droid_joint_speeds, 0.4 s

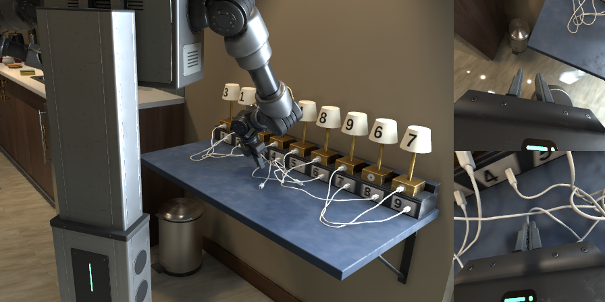R joints 33 20 -50 69 -33 -71 114, 585 -256 27, 35 -29 -89, -64 -77 0, 3. L joints 31 73 -66 130 -29 -41 89, 410 332 200, 53 -22 -82, -39 -92 0, 25. Torso joints 923. Base. Camera -891 -546 604, 91 26 -33, 29 -96 3

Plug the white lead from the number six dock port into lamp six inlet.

[-0.15, 0.12, 0.13, 0.46, -0.30, -0.09, -0.08, 1.00, 0.00, 0.00, 0.00, 0.00, 0.00, 0.00, 0.00, 0.77, 0.000, 0.000, 0.000, 0.000]
